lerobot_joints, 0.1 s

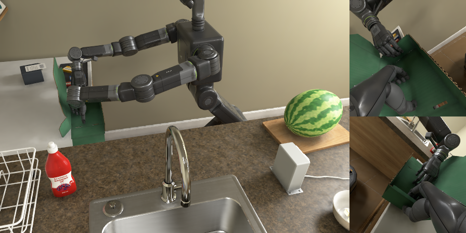R joints 77 5 -46 30 82 -85 -77, 621 -62 882, 0 1 -100, -5 100 1, 4, tips 16 39 123, 22 57 126, 4 58 125, -12 59 121, -27 59 109. L joints 83 15 -85 33 119 -69 -76, 633 108 857, 1 -1 -100, -9 100 -1, 58, tips 15 -11 124, 21 -84 125, 4 -84 125, -12 -85 121, -27 -87 109. Torso joints 271. Base. Camera 493 1383 1740, -21 -78 -59, -97 25 2
{"right_j1.pos": 76.9, "right_j2.pos": 5.1, "right_j3.pos": -46.4, "right_j4.pos": 29.5, "right_j5.pos": 81.9, "right_j6.pos": -85.0, "right_j7.pos": -76.8, "right_grip.pos": 4, "right_thumb_x.pos": 15.9, "right_thumb_y.pos": 39.0, "right_thumb_z.pos": 122.7, "right_index_x.pos": 21.9, "right_index_y.pos": 57.3, "right_index_z.pos": 125.6, "right_middle_x.pos": 4.3, "right_middle_y.pos": 58.0, "right_middle_z.pos": 125.0, "right_ring_x.pos": -12.0, "right_ring_y.pos": 58.9, "right_ring_z.pos": 120.5, "right_little_x.pos": -27.2, "right_little_y.pos": 59.1, "right_little_z.pos": 108.7, "left_j1.pos": 82.9, "left_j2.pos": 15.2, "left_j3.pos": -85.1, "left_j4.pos": 33.2, "left_j5.pos": 119.0, "left_j6.pos": -69.5, "left_j7.pos": -75.9, "left_grip.pos": 60, "left_thumb_x.pos": 14.6, "left_thumb_y.pos": -10.8, "left_thumb_z.pos": 123.7, "left_index_x.pos": 21.2, "left_index_y.pos": -83.8, "left_index_z.pos": 125.4, "left_middle_x.pos": 4.1, "left_middle_y.pos": -83.9, "left_middle_z.pos": 125.3, "left_ring_x.pos": -12.3, "left_ring_y.pos": -85.2, "left_ring_z.pos": 121.1, "left_little_x.pos": -27.5, "left_little_y.pos": -87.1, "left_little_z.pos": 108.9, "t1.pos": 270.9, "forward.pos": 0.0, "left.pos": 0.0, "turn_left.pos": 0.0}

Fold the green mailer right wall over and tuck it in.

{"right_j1.pos": 77.2, "right_j2.pos": 4.7, "right_j3.pos": -46.4, "right_j4.pos": 28.8, "right_j5.pos": 81.9, "right_j6.pos": -84.9, "right_j7.pos": -77.0, "right_grip.pos": 0, "right_thumb_x.pos": 15.9, "right_thumb_y.pos": 42.0, "right_thumb_z.pos": 121.7, "right_index_x.pos": 19.9, "right_index_y.pos": 55.3, "right_index_z.pos": 124.6, "right_middle_x.pos": 3.3, "right_middle_y.pos": 57.0, "right_middle_z.pos": 125.0, "right_ring_x.pos": -12.5, "right_ring_y.pos": 58.3, "right_ring_z.pos": 120.5, "right_little_x.pos": -27.0, "right_little_y.pos": 58.6, "right_little_z.pos": 108.5, "left_j1.pos": 82.1, "left_j2.pos": 14.6, "left_j3.pos": -85.7, "left_j4.pos": 31.9, "left_j5.pos": 118.4, "left_j6.pos": -69.5, "left_j7.pos": -76.4, "left_grip.pos": 45, "left_thumb_x.pos": 14.6, "left_thumb_y.pos": -13.8, "left_thumb_z.pos": 124.7, "left_index_x.pos": 20.1, "left_index_y.pos": -80.8, "left_index_z.pos": 125.4, "left_middle_x.pos": 3.1, "left_middle_y.pos": -83.9, "left_middle_z.pos": 126.3, "left_ring_x.pos": -12.4, "left_ring_y.pos": -85.0, "left_ring_z.pos": 121.1, "left_little_x.pos": -27.4, "left_little_y.pos": -87.0, "left_little_z.pos": 108.9, "t1.pos": 270.5, "forward.pos": -0.1, "left.pos": 0.1, "turn_left.pos": 0.0}
